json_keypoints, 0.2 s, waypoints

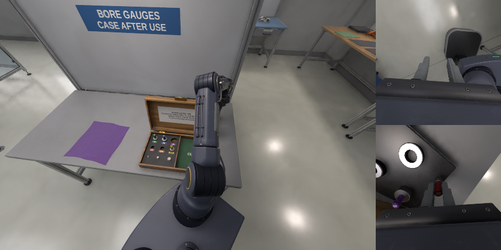R 277 -722 110, 0 0 -100, -51 -86 0, 15. L 241 362 353, 0 0 -100, -1 -100 0, 36. Base. Head -51 51. Camera 20 -60 789, 39 -48 -78, -78 -63 0
{"right": {"points": [276.6, -722.3, 229.9, 286.1, -707.1, 110.0, 268.0, -737.2, 109.9]}, "left": {"points": [240.6, 361.6, 473.4, 240.4, 333.5, 353.4, 240.7, 389.9, 353.4]}, "base": [0.0, 0.0, 0.000], "head": [-0.889, 0.896]}

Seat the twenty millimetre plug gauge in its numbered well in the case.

{"right": {"points": [232.1, -713.3, 242.4, 237.8, -704.4, 122.5, 227.2, -722.0, 122.4]}, "left": {"points": [240.3, 361.9, 473.4, 240.1, 333.7, 353.4, 240.4, 390.1, 353.4]}, "base": [0.1, 0.0, 0.000]}
